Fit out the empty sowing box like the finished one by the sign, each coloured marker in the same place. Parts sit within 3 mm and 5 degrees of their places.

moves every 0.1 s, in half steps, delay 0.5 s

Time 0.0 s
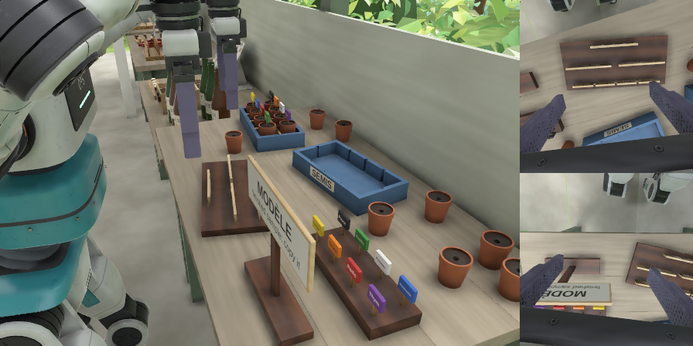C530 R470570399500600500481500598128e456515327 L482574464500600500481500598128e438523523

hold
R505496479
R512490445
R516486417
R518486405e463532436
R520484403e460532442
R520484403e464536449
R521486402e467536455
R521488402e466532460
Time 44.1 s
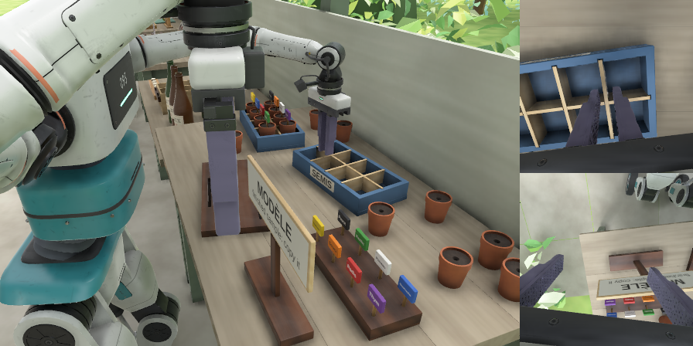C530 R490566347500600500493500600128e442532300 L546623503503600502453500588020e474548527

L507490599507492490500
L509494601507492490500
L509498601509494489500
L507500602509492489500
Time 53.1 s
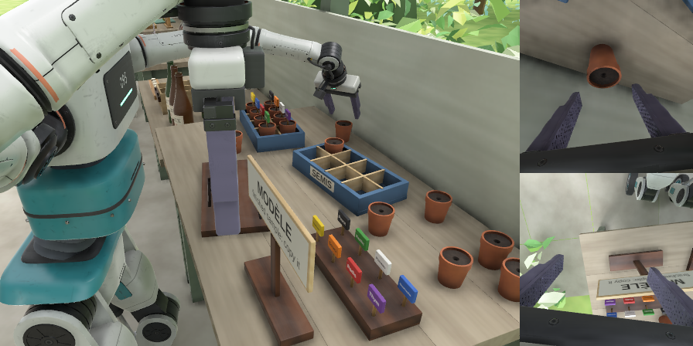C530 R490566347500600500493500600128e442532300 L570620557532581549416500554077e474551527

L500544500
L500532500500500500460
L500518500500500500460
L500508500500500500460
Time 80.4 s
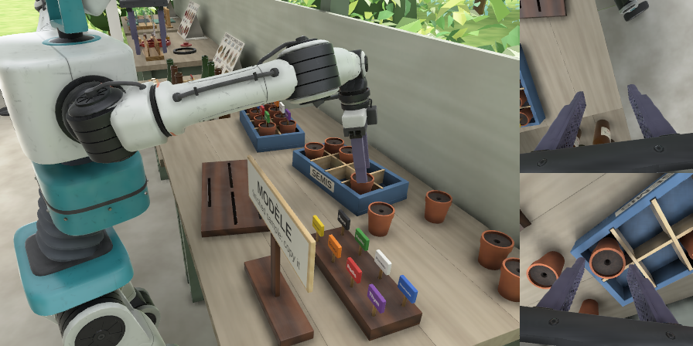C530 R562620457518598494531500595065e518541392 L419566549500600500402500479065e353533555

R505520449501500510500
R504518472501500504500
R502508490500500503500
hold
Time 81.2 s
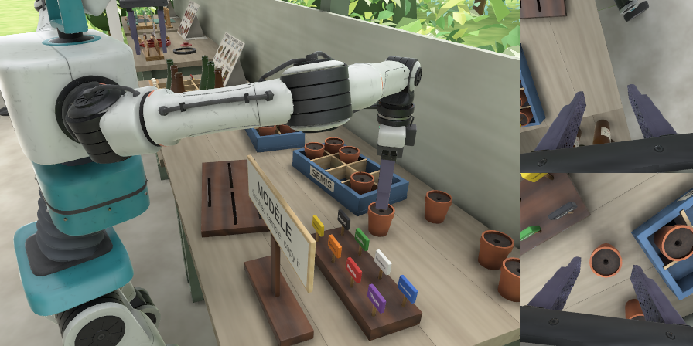C530 R566621429501600500531500595077e518544372 L420566549500600500402500479065e353533555

R501532501
R501542501
R501542501
R500532500500500500460
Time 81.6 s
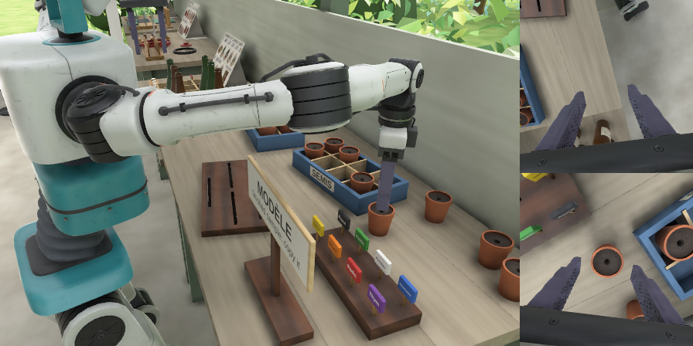C530 R566621429500600500531500595077e518544372 L419566549500600500402500479065e353533555

R500518500500500500460
R500508500500500500460
R500502500
R500500500500500500460
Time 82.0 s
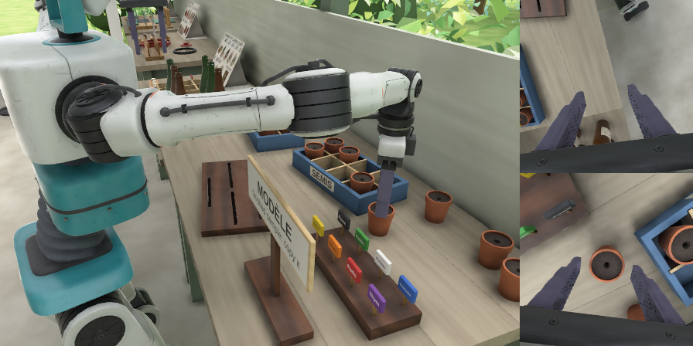C530 R566628430500600500531500595077e519547373 L420566549500600500402500479065e353533555

R500500500500500500490
R500500500500500500490
R500500500500500500490
hold
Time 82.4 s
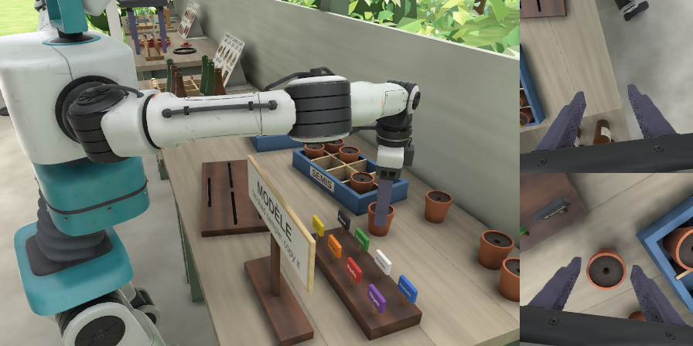C530 R566632430500600500531500595057e519548373 L419566549500600500402500479065e353533555

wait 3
R500488500
R500470500
R496438504
R487410509
R467406520e490454495
R448422532
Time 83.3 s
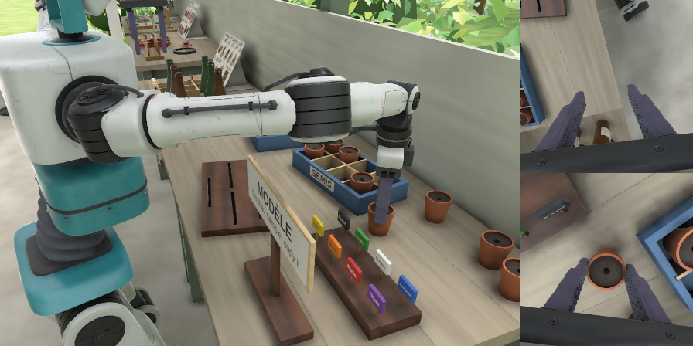C530 R566631430500600500531500595055e519548373 L420566549500600500402500479065e353533555

R430450545
R421476559
R432492574
R454498589
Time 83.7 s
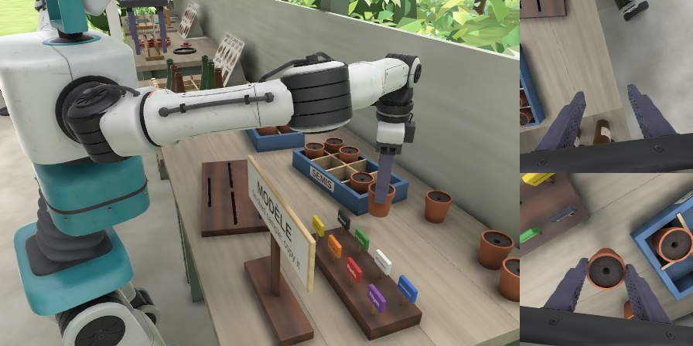C530 R562614432500600500531500595055e517541371 L420566549500600500402500479065e353533555

R488502596
R523502599e498502605
R541510595e492512613
R547522587
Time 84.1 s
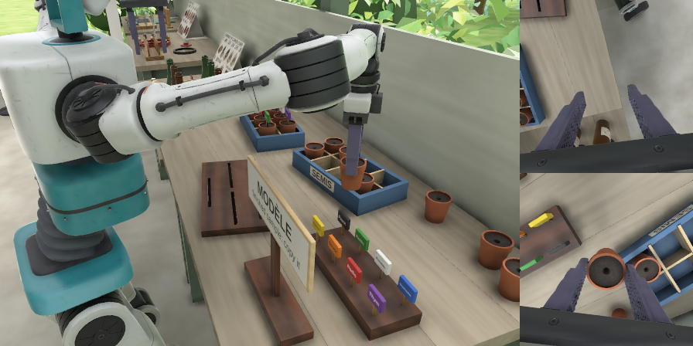C530 R547607445500600500531500595055e517536376 L419566548500600500402500479065e353533555

R536536562
R521544532
R512528510
R504508502
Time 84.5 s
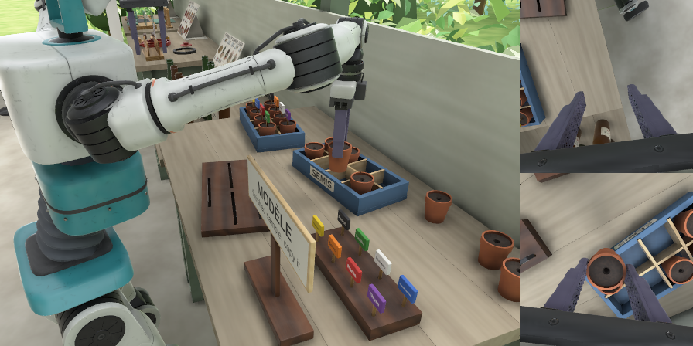C530 R549608466499600499531501595055e516537399 L419566549500600500402500479065e353533555

hold
hold
R500516500
R500536500
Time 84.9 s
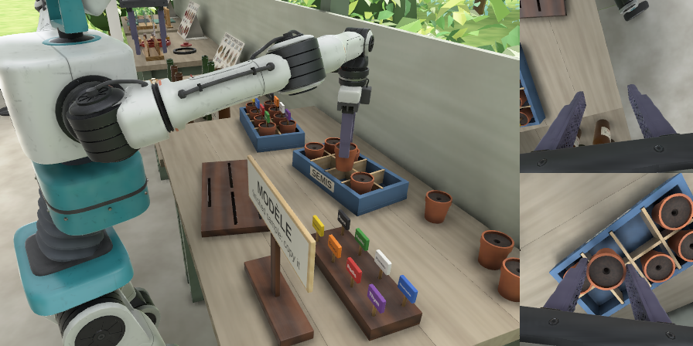C530 R554616475500600500531500595055e515544411 L420566549500600500402500479065e353533555

R500546500
R500546500
R500536500
R500526500
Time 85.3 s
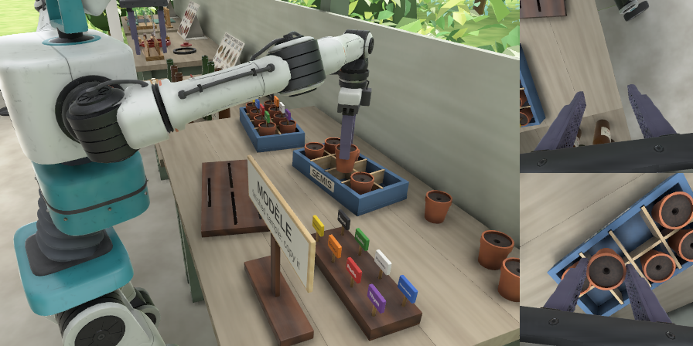C530 R554617475500600500531500595055e515544411 L419566549500600500402500479065e353533555

R500514500
R499506499
hold
R500500500
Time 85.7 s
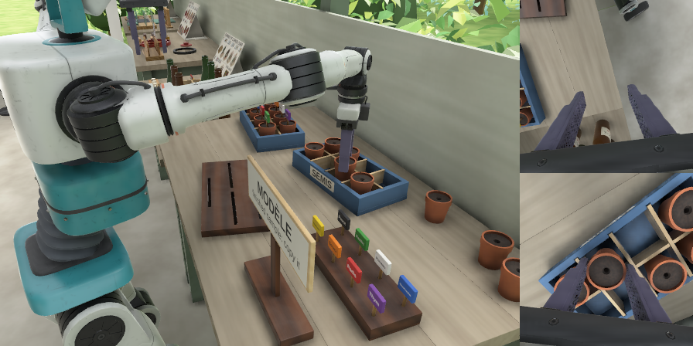C530 R554627475500600500531500595055e515549412 L420566549500600500402500479065e353533555

hold
hold
R500502500500500500510
hold
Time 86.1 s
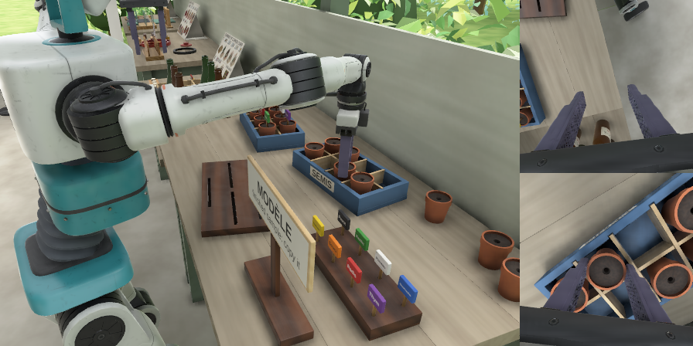C530 R554629475500600500531500595055e516550411 L419566549500600500402500479065e353533555

hold
hold
R500500500
hold
R500486500
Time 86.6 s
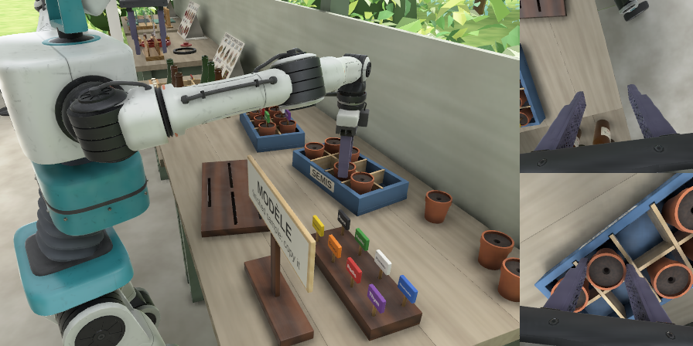C530 R554629475500600500531500595055e515550412 L419566549500600500402500479065e353533555

R500462500
R511450482500500497511
R532456452499500493500
R549472423496500490500
R555486412496500490500
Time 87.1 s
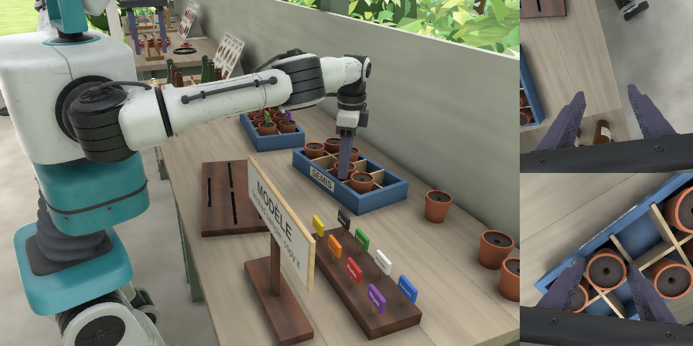C530 R554629475500600500531500595065e515550412 L419566549500600500402500479065e353533555

R558496409496500490500e508486435
R558498409496500490500
R559498410496500490500
R559500408495500488500
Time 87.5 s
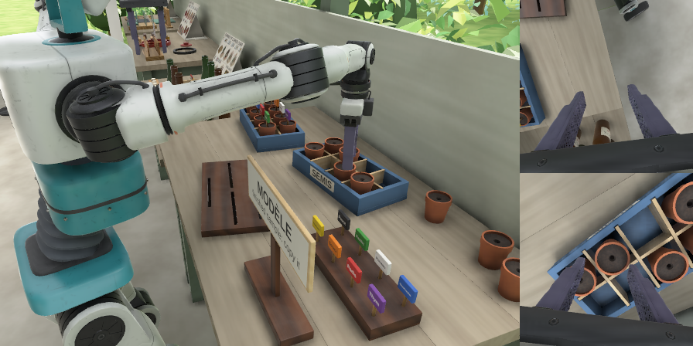C530 R559619468504600499531499595066e517544403 L419566549500600500402500479065e353533555

R559500408495500488500
R558498409496500490500
R558498409496500490500
R558498409495502488500
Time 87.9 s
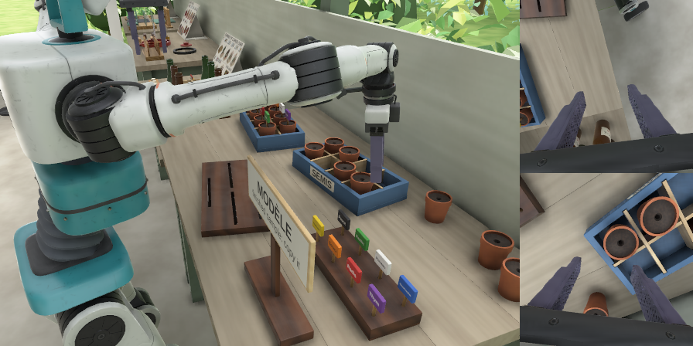C530 R572618448512599497531499595076e519542389 L419566549500600500402500479065e353533555

R558498409495502488500e496500466
R559498410498500489500
R558496409498500489500
R558498409495500488500
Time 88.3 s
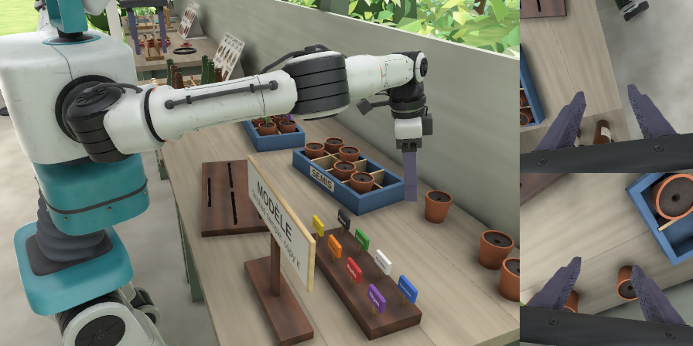C530 R585618427520598494530500595076e519543377 L419566549500600500402500479065e353533555

R559500410495500488500
R558502409495500488500
R550506421496500490500
R538516441498500491500
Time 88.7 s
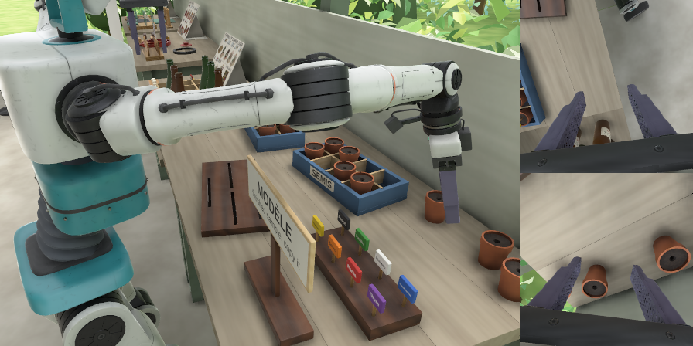C530 R598617407528596492531499595076e518544369 L419566549500600500402500479065e353533555

R523518466499500493500
R509510486
hold
hold
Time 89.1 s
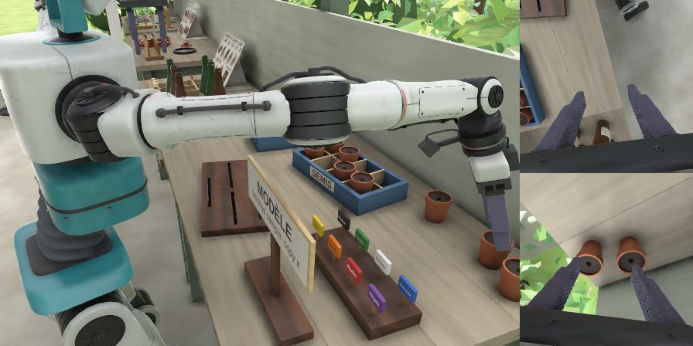C530 R611618387535593488531500595076e517548366 L419566549500600500402500479065e353533555

hold
R503520503
R503540503
R503546503
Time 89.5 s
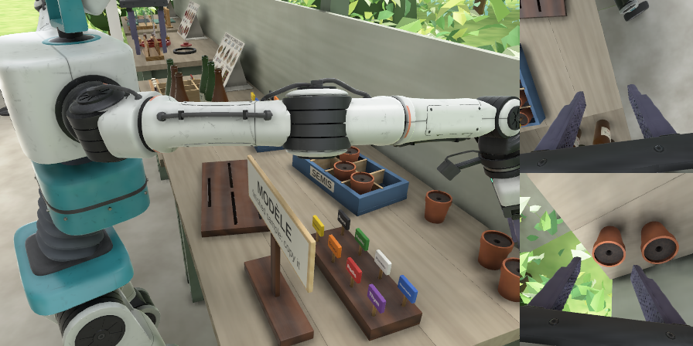C530 R615620380539591488531499595076e517550365 L419566549500600500402500479065e353533555

R503540500500500500460
R500524500500500500460
R499510501500500500460
R500504500
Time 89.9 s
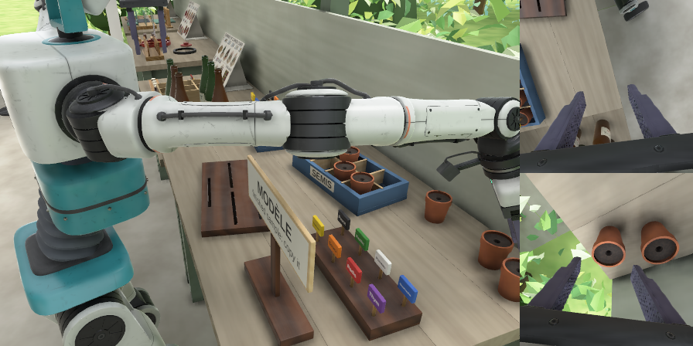C530 R615623381539591488531500595076e518552367 L419566549500600500402500479065e353533555

hold
R500500500500500500460
R500500500500500500460
R500500500500500500490
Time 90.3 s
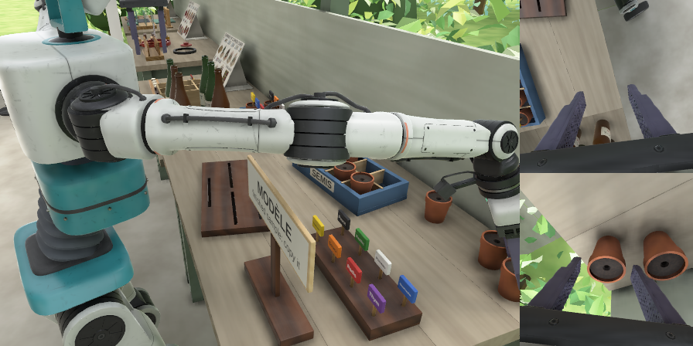C530 R615630381539591488531500595076e518555368 L420566549500600500402500479065e353533555

R500500500500500500490
R500500500500500500490
hold
hold
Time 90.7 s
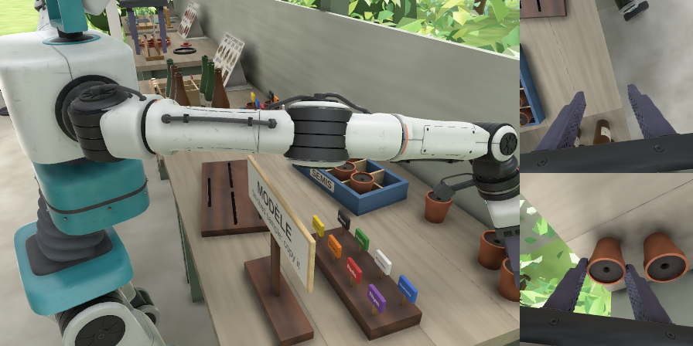C530 R615631381539591488531500595056e518555368 L419566549500600500402500479065e353533555

R500488500
R499470501
R494438505
R487414509
R472406520e485444475
R459414532
R443432544
R431450555
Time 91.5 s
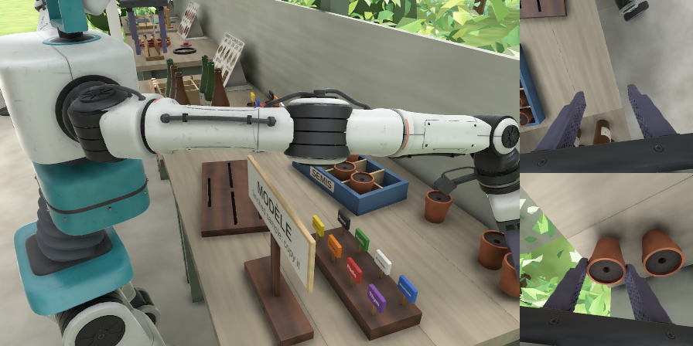C530 R615624381539591488531500595056e518552366 L420566549500600500402500479065e353533555

R425466561
R421480565
R421490567
R422498569
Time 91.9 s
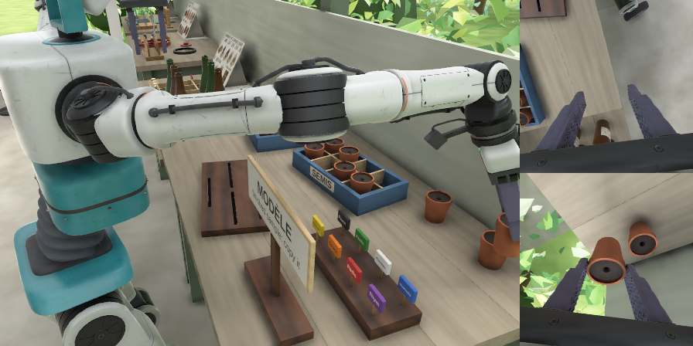C530 R606605388539591488531500595056e514541360 L419566549500600500402500479065e353533555

R423500573
R426502576e505480526
R430502581e508478539
R436500584e511480550
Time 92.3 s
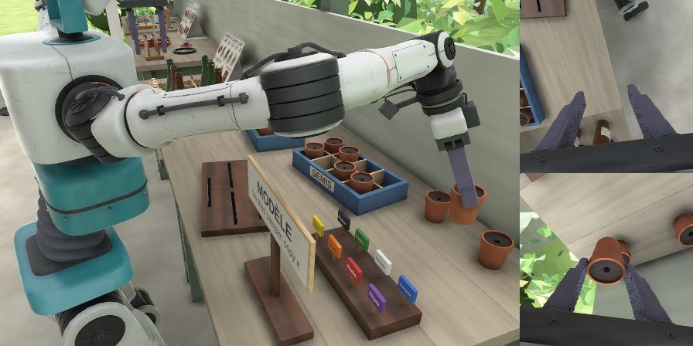C530 R589600402539591487531500595056e511537355 L419566549500600500402500479065e353533555

R443500588e512480560
R448500591
R452500593
R458502596
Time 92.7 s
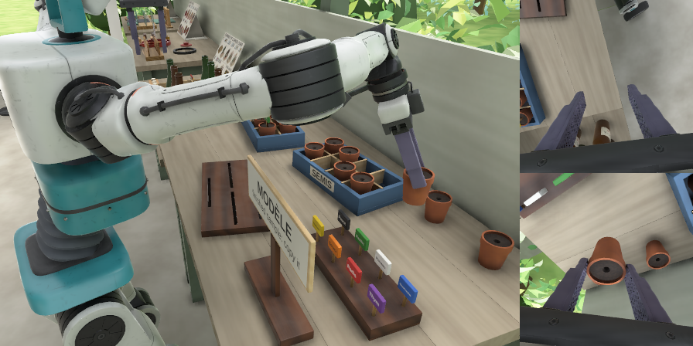C530 R572600419539591487531500595056e512533360 L419566549500600500402500479065e353533555

R466500599
R469500599
R473500601
R476504601e485500598
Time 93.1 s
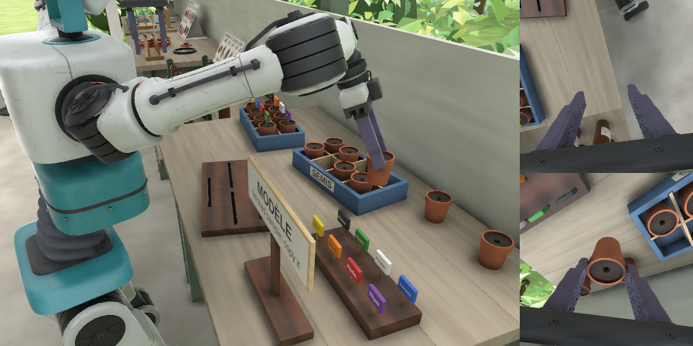C530 R560600439539591487531500595056e515530375 L420566549500600500402500479065e353533555

R479510601
R480518600
R479534593
R482546581
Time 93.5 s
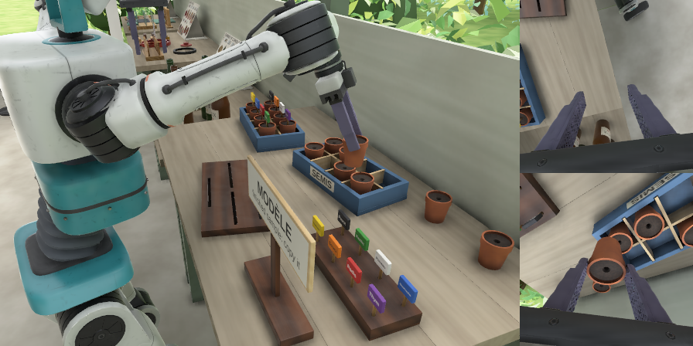C530 R553600461538591487531501595056e514529396 L420566549500600500402500479065e353533555

R489552553
R496550525
R501530507
R501508501
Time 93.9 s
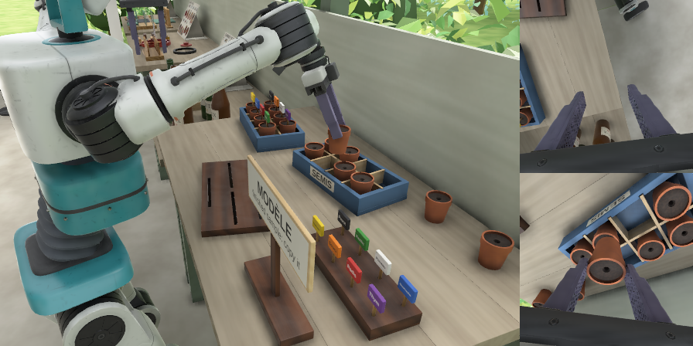C530 R548605483538592487531501595056e509533418 L419566549500600500402500479065e353533555

R500500500
hold
R501502499
R501518499
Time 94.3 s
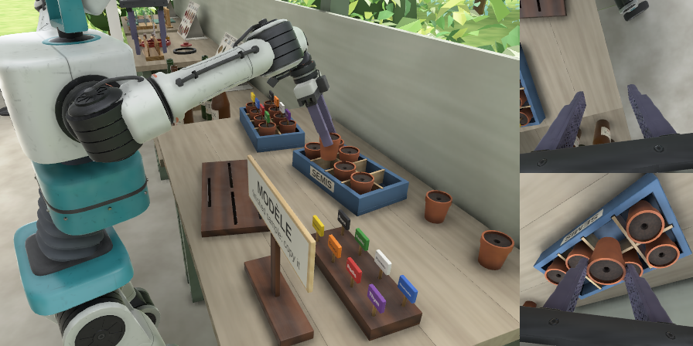C530 R547615491539591487531500595056e506540426 L420566549500600500402500479065e353533555

R499534499
R499544499
R499546499
R500538500
R500526500
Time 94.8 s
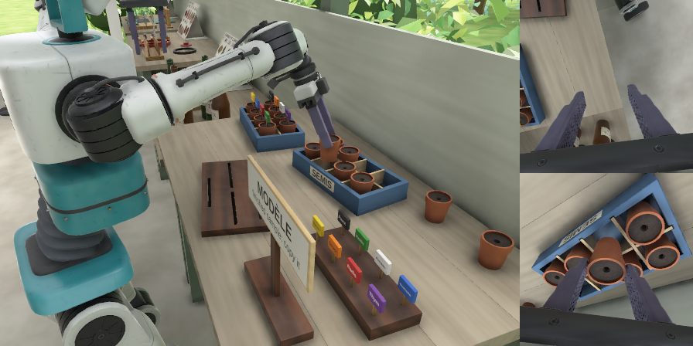C530 R547616491539591488531500595056e507541426 L419566549500600500402500479065e353533555

R500512500
R500504500
R500502500
hold
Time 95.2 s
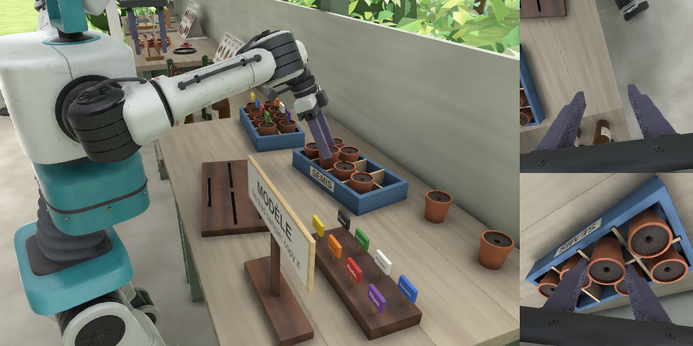C530 R547625490539591488531500595056e507546427 L420566549500600500402500479065e353533555

hold
R500502500500500500510
R500502500500500500509
hold
hold
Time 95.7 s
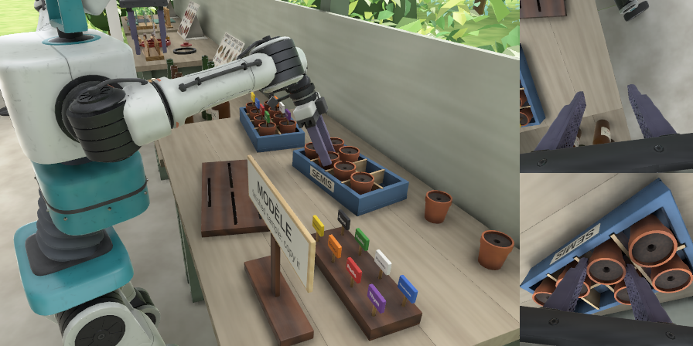C530 R547628490539591488531500595056e507547427 L419566549500600500402500479065e353533555

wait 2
R500486500
R500462500
R515450486500498500512
R543456461500494500500
R566470442500490500500
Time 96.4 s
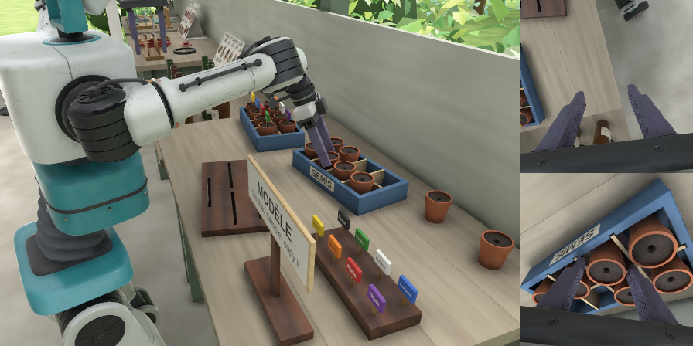C530 R547628490539591488531500595065e507547427 L419566549500600500402500479065e353533555

R576486432500490500500
R579496430500490500500
R578498428500490500500
R579498430499490499500
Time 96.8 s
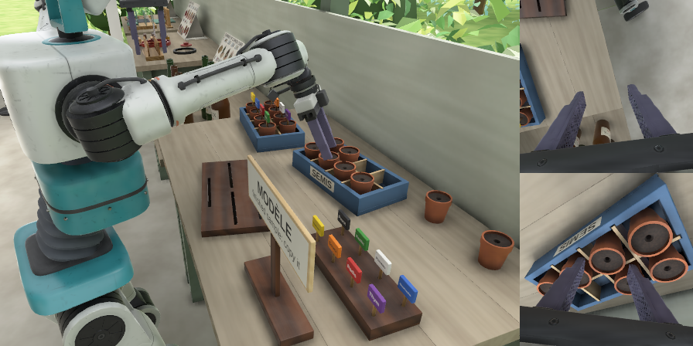C530 R549620488539591488529500596065e509542422 L419566549500600500402500479065e353533555

R579500430499490499500e512500451
R578500428500490500500
R578496428500490500500
R578500428500490500500
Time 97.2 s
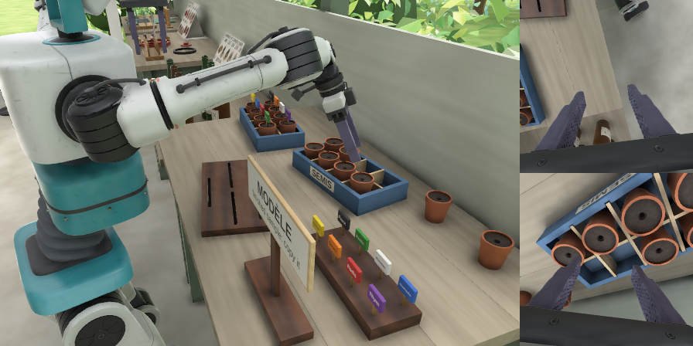C530 R566617473540591492522500598077e516541407 L419566549500600500402500479065e353533555

R579502430500490500500
R569508439500492500500
R551518455499494499500
R532518473499496499500
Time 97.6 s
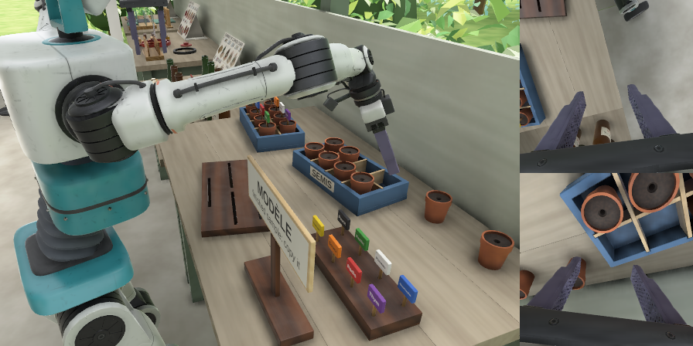C530 R584617457540591495514500599077e518543397 L419566549500600500402500479065e353533555

R513510491
R501502499
hold
hold
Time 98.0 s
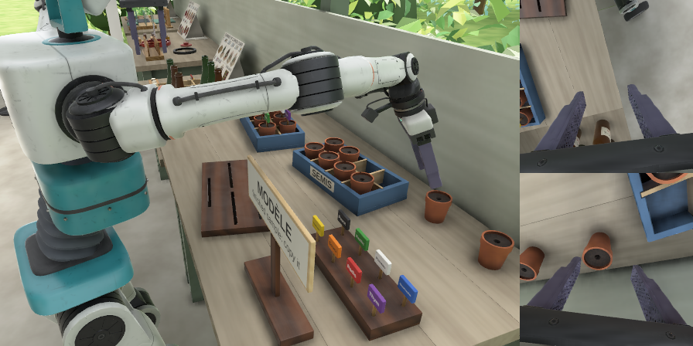C530 R600618443540592497507500600077e519548393 L420566549500600500402500479065e353533555

R501520501
R501540501
R501546501
R501540501500500500460
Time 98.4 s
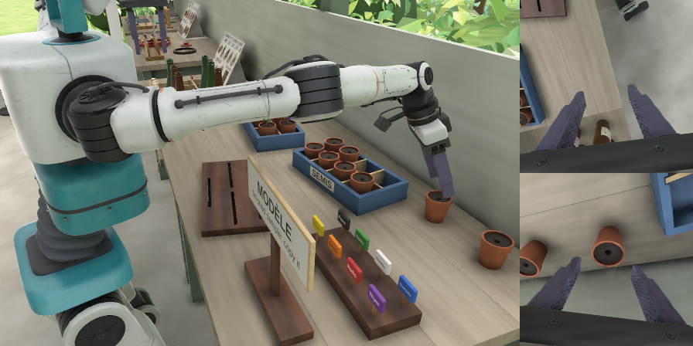C530 R603620441540591498505500600077e520549393 L419566549500600500402500479065e353533555

R501524501501500499460
R500510500501500499460
hold
R500502500500500500460
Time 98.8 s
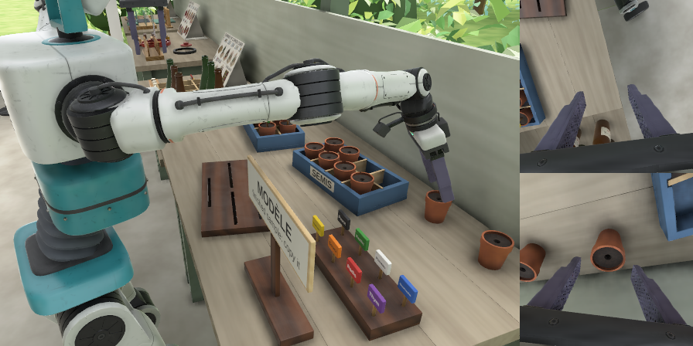C530 R603626441540591497506500600077e520552394 L420566549500600500402500479065e353533555

R500502500500500500490
R500502500500500500490
R500502500500500500490
hold
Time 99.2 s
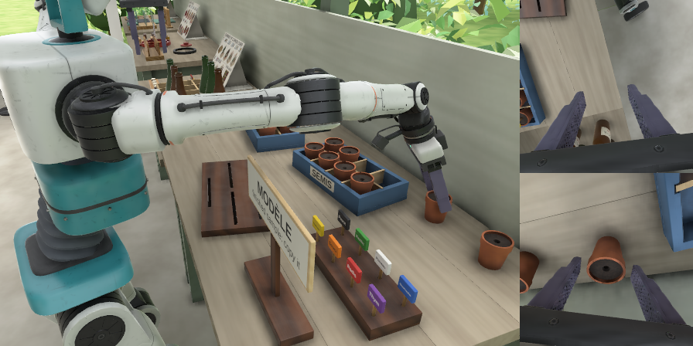C530 R603631441541591498505500600058e520554394 L419566549500600500402500479065e353533555

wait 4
R500490500
R499474501
R492442512500504500500
R479420525500510500500
R463424548500512500500
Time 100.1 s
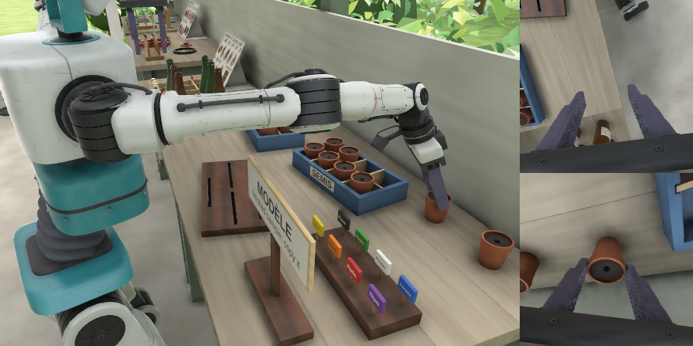C530 R603631441541591498506500600057e520554394 L419566549500600500402500479065e353533555

R449446566499512501500
R443468577499512501500
R440484580500512500500
R437494579500512500500
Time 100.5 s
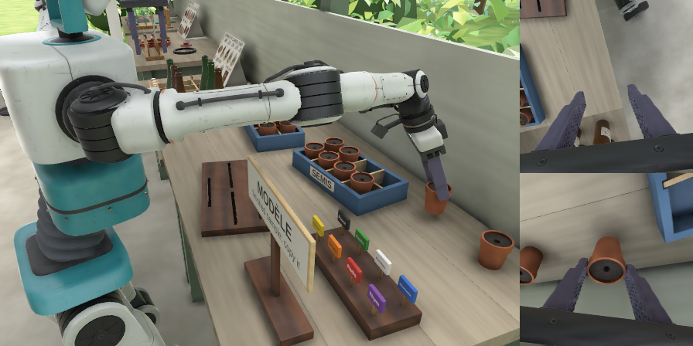C530 R601619444541591497509499600057e519548394 L420566549500600500402500479065e353533555

R436498581500512500500e478492564
R437502582500512500500e472498570
R442504578500512500500e467506571
R452514560500508500500
